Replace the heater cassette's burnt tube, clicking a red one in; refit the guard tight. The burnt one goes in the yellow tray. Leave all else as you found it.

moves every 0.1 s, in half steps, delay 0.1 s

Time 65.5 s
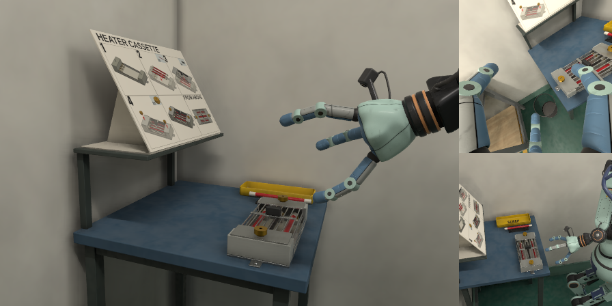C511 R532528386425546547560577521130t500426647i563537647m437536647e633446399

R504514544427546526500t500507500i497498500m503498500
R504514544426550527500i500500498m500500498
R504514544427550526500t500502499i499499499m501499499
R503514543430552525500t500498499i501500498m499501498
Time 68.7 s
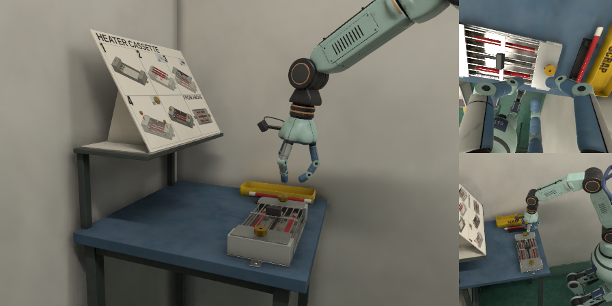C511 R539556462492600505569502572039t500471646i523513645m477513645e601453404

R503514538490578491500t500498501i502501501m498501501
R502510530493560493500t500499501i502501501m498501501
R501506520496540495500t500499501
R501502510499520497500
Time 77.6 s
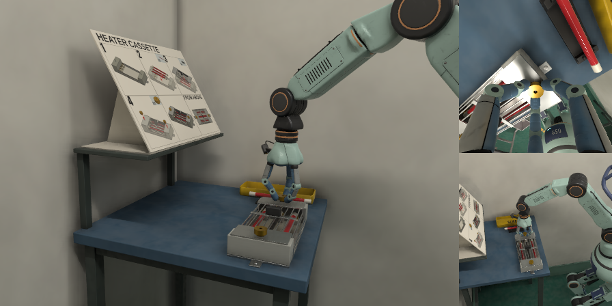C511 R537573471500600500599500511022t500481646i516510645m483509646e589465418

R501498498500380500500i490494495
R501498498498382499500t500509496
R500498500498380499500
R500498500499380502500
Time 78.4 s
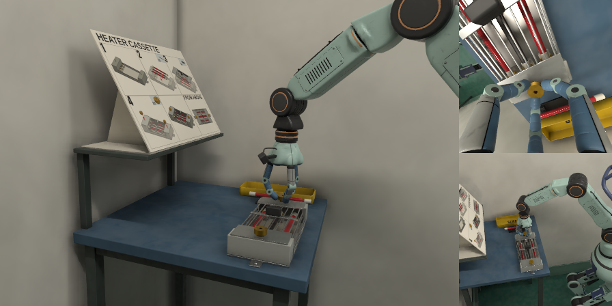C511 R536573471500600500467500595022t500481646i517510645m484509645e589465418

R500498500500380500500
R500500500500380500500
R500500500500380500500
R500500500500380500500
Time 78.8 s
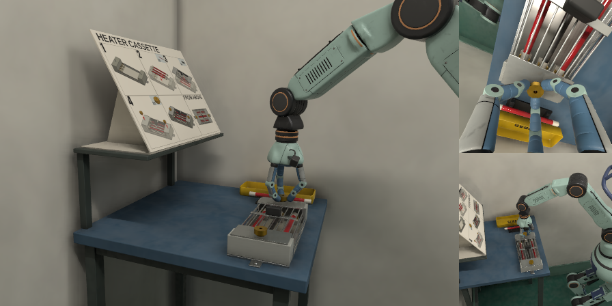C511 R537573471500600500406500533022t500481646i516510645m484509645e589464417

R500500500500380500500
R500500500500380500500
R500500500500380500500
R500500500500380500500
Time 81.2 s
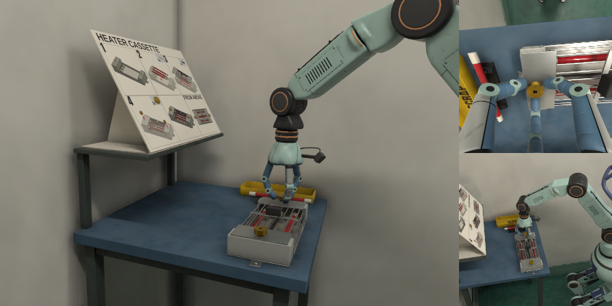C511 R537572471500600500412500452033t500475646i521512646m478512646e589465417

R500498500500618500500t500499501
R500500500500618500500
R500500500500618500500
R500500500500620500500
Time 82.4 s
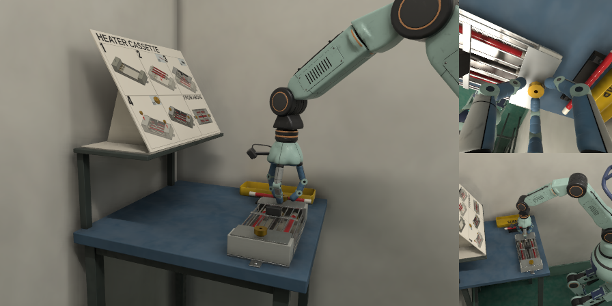C511 R536572471500600499556500583036t500474647i522513647m477513647e589465418

R502500501500618500500
R500500500501618498500
R500500500501618498500t500506500i496497500m505498500
R500500500500620500500
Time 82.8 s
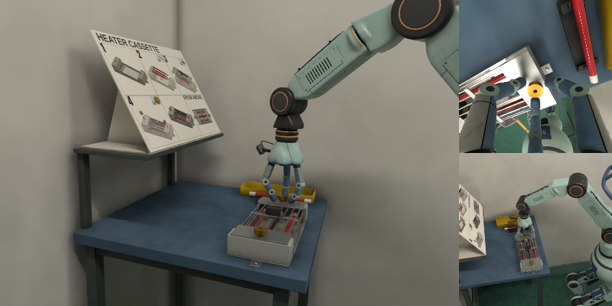C511 R537572471500600500600500510036t500474647i522513647m477513647e589465418

R500500500500612500500t500506500i496497500m505497500
R500500500500574500500t500502499i498499499m502499499
R500500500500522500500t500505497i495497497m505497497
R500500500500458500500t500508496i490495495m509494495
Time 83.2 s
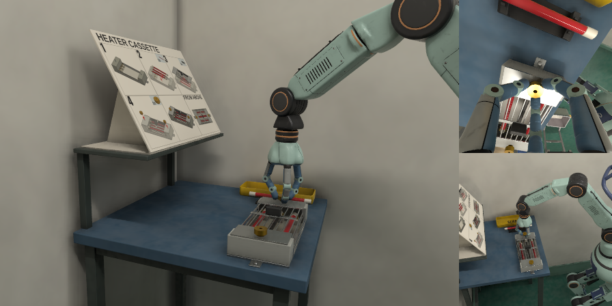C511 R537572471500600499585500447026t500479647i519510646m482510646e589465418

R500500500500408500500t500506497i494497497m506496497
R500498500500386500500t500506498i494496497m507497497
R500498500500380500500t500507498i493495497m508496497
R501498498500378500500t500508497i492494496m510496496
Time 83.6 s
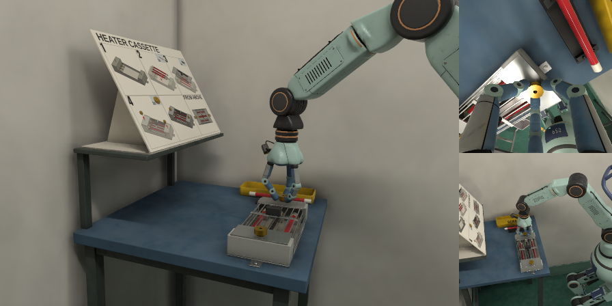C511 R537573471500600500599500511023t500481646i517510645m483509645e589465418

R501498498500378500500t500509496i490493495m511495495
R500500500500380500500
R500500500499382502500t500509496i489493495m511494495
R500498500499380502500
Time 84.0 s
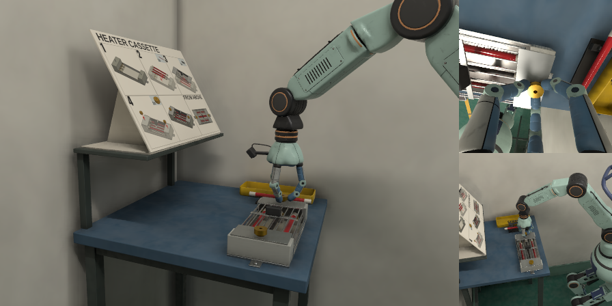C511 R537573471500600500554500584022t500481646i517510645m484510645e589465418

R500498500500380500500
R501500498500380500500
R501500498500380500500
R500500500500382500500
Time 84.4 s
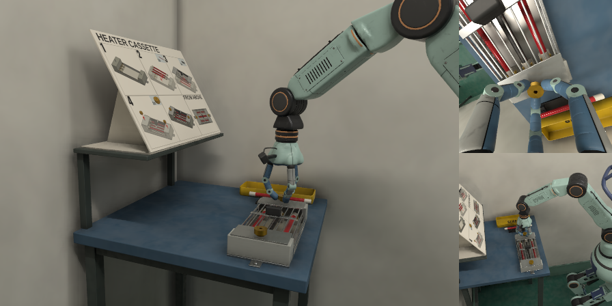C511 R537572471500600500467500594022t500481646i517510646m484510646e589464417

R500500500500380500500
R500500500500380500500
R500500500500378500500
R500500500500380500500
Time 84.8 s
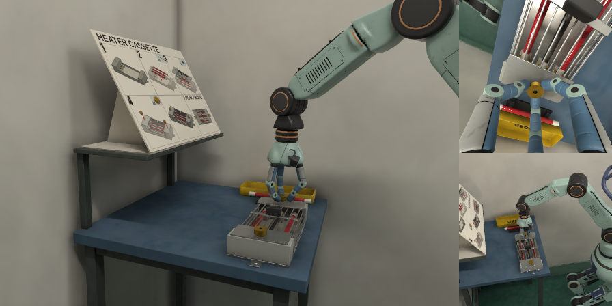C511 R536572471500600500406500533022t500481646i517509646m484509646e589464417

R500500500500380500500
R500500500500380500500
R500500500500380500500
R500500500500380500500
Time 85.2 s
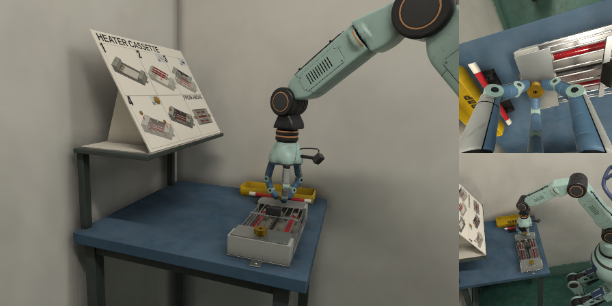C511 R537572471499600500415499447022t500481646i517509645m484509646e589464417

R500500500500380500500
R500500500500378500500
R500500500500378500500
R500500500500380500500
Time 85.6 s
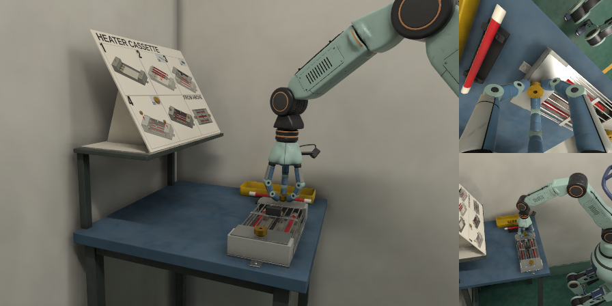C511 R537572471500600499489499401022t500481646i517509645m484509646e589465418

R500500500500390500500i490494495m512493494
R500500500502430501500
R500500500502474501500
hold
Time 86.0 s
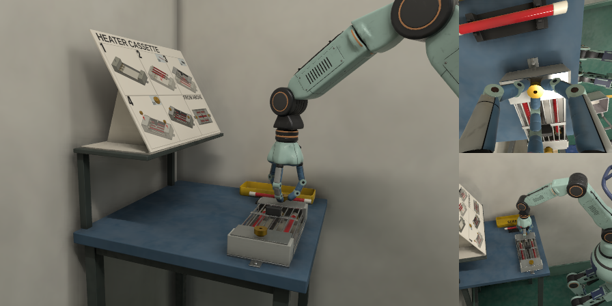C511 R537572471500600500551500414022t500481646i517509645m484509646e589465418

hold
R500500500500504500500t500504498i495497497m506497497
R500500500500514500500t500499500i499500500m501500500
R500500500500554500500t500498500i502501500m498501500
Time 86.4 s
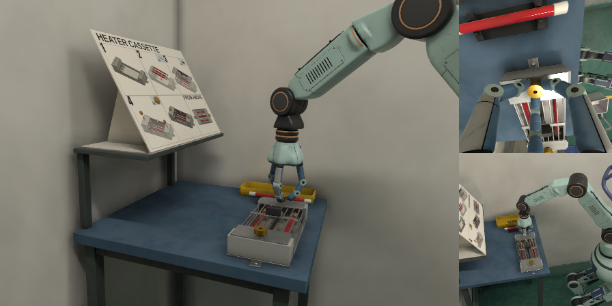C511 R537572471500600500549500413022t500481646i517509645m484509646e589464417

R500500500500596500500t500496500i503502500m496502500
R500500500500614500500t500496500i503503500m496501500
R500500500498616499500i502502500
R500500500498618499500t500498500i502501500m498501500
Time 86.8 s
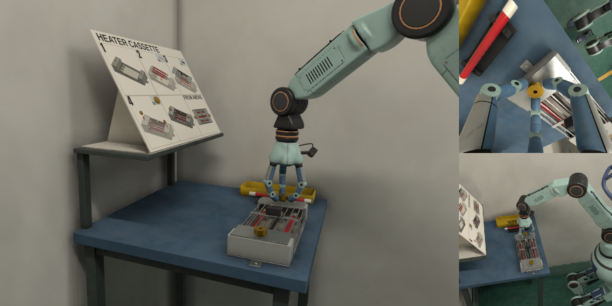C511 R537572471500600500482500402030t500476646i520511646m480511646e589464417

R500500500500618500500t500498500i502501500m498501500
R500500500501618498500i502501501
R500500500500618500500m498501501
R498500499500618500500
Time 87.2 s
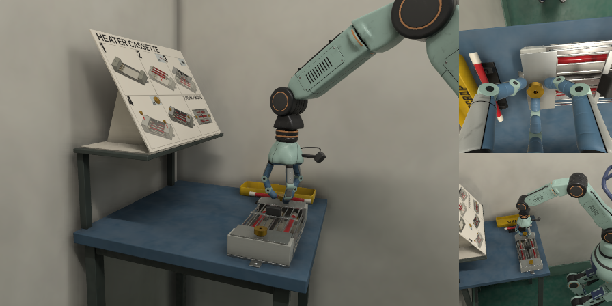C511 R537572471500600500412500452035t500474646i522513646m478512646e589464417

R500500500500620500500
R500500500500618500500
R500500500500618500500
R500500500500620500500
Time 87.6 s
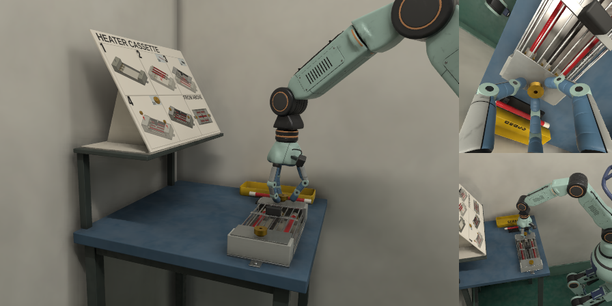C511 R537572471500600500408500538036t500474646i523513647m477513647e589464417

R500500500500618500500
R500500500500616500500
R500500500500618500500
R500500500500618500500
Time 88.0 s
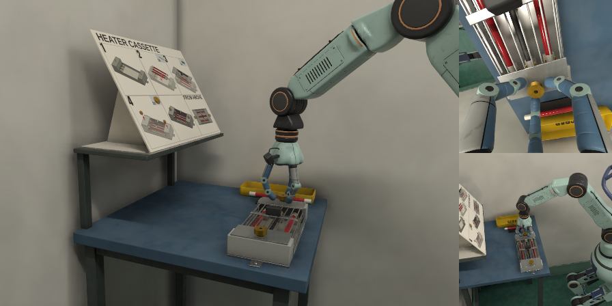C511 R537572471500600500471500596036t500474646i523513647m477513647e589464417

R500500500500620500500
R500500500500618500500
R500500500500618500500
R500500500500618500500
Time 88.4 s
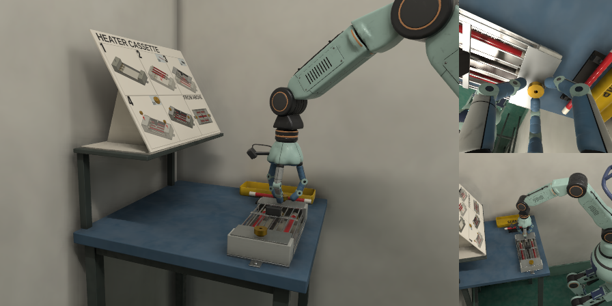C511 R537572471500600500556500583036t500474646i523513647m477513647e589465418

R500500500500620500500
R500500500501618498500
R500500500501618498500t500504501i495498500m505497500
R500500500500618500500
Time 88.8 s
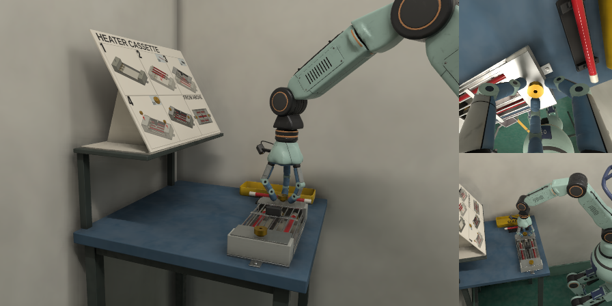C511 R537572471500600500600500509036t500474646i523513647m477513647e589465418

R500500500500612500500t500504500i495497500m505497500
R500500500500574500500i498498499m503499499
R500500500500522500500t500506498i494496497m507496497
R500500500500458500500t500503499i497498498m504498498
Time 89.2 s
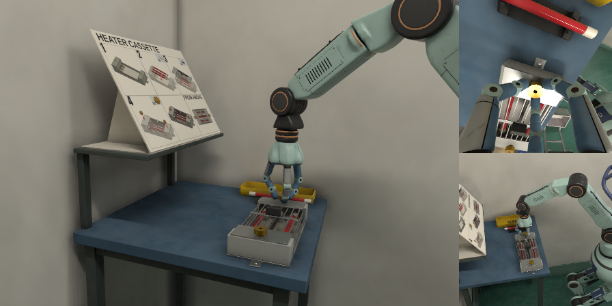C511 R537572471500600499585500447026t500479646i518510646m482510647e589465418

R500500500500408500500t500506498i492496497m508495497
R500500500502386501500t500509496i488492494m513493494
R500500500502380501500t500510496i487491494
R500498500500378500500m513494494
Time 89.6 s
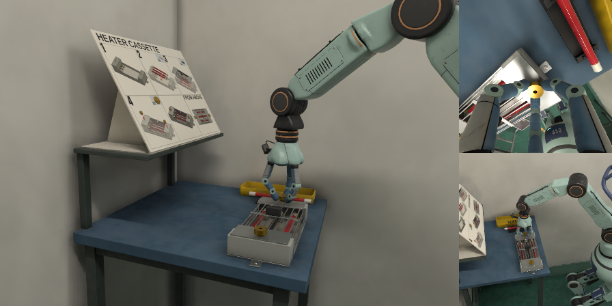C511 R537573471500600500599500511022t500481646i516510646m484509646e589464418

R498498499500380500500
R498500499500382500500
R500500500500380500500
R500500500500378500500
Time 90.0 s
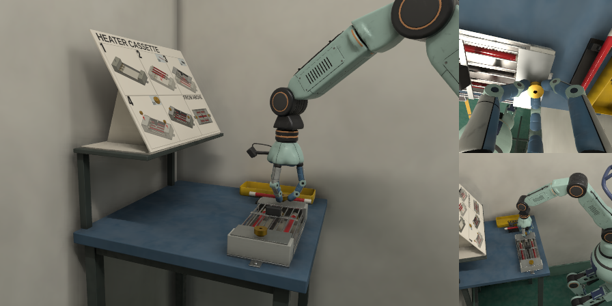C511 R537572471500600500554500584021t500481646i516510646m484510646e589464417

R500500500500380500500
R501500498498380499500
R501500498498380499500
R500500500500380500500
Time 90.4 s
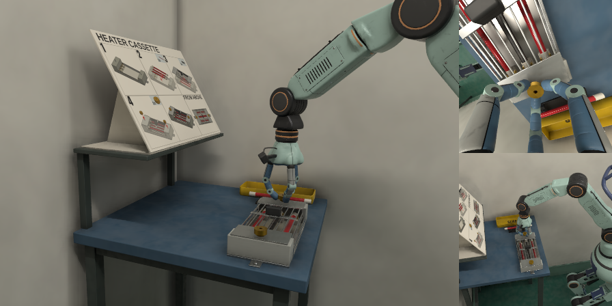C511 R537572471500600500467500594021t500481646i516510646m484510646e589464417

R501500498500380500500i489490493
R501500498500382500500
R501500498498380499500
R501500498498380499500
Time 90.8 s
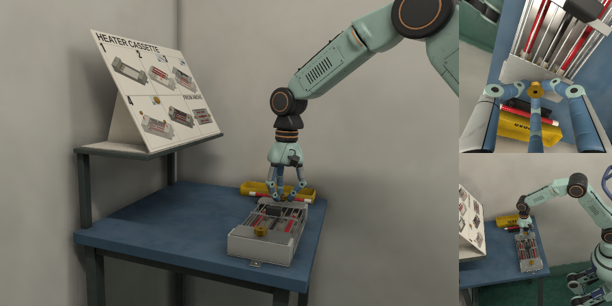C511 R536572471500600500406500534021t500481646i516510646m484510646e589464417

R501500498500380500500
R501500498500380500500
R500500500500380500500
R500500500500380500500
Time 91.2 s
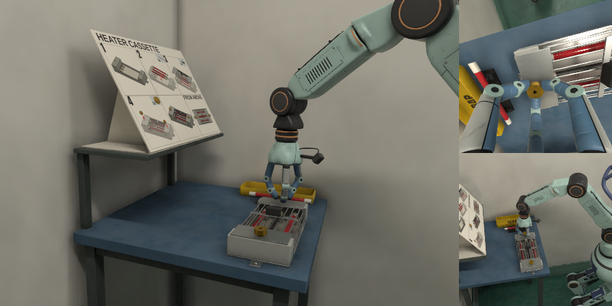C511 R536572471500600500415500447021t500481646i516510646m484509646e589464417

R502500501500380500500
R502500501500380500500
R500500500500380500500
R500500500500380500500
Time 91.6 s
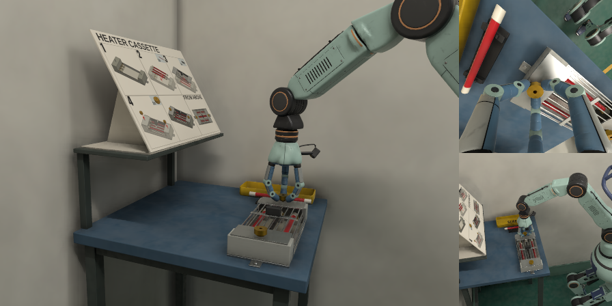C511 R536572471500600500488500401021t500481646i516510646m484510646e589465417

R500500500500388500500
R500500500500430500500
hold
R500500500500496500500
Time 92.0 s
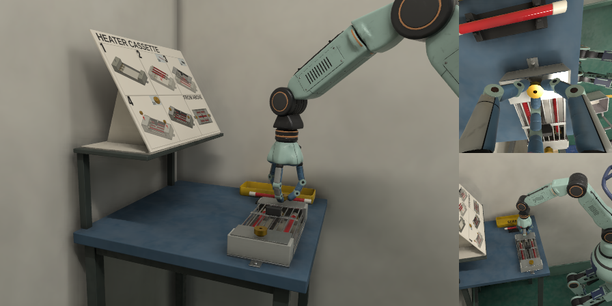C511 R537572471500600500550500414021t500481646i516509646m484509646e589465417

hold
Rt500507497i492492495m509495495
R500500500500504500500t500502499i497497499m503498499
R500500500500514500500t500499500i501501500m499501500
R500500500500554500500t500497500i502502500m497502500
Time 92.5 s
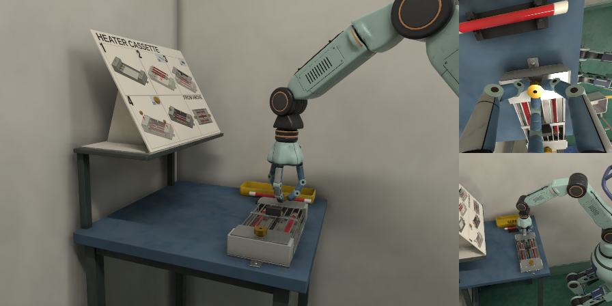C511 R537572471500600500550500413022t500480646i516509646m484510646e589464417

R501500503500594500500t500495500i504503500m496502500
R501500503500612500500t500494500i505503500m493502500
R500500500500618500500m495502500
R500500500500620500500t500498500
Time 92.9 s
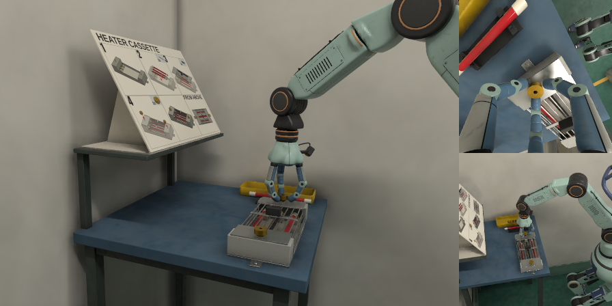C511 R537572471500600500493500400031t500475646i520512646m480512646e589464418

R500500500500618500500
R500500500500618500500
R500500500500618500500
R500500500498620499500
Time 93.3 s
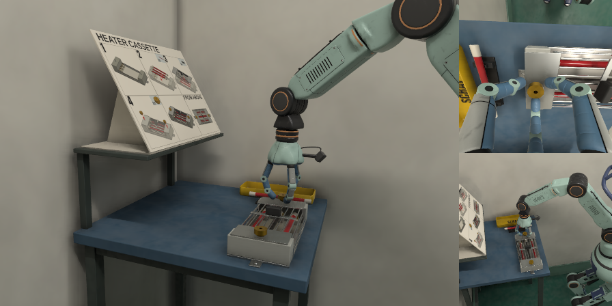C511 R537572471500600500418500442037t500473646i522513646m477513646e589464417

R500500500498620499500
R500500500500618500500
R500500500500618500500
R500500500500618500500
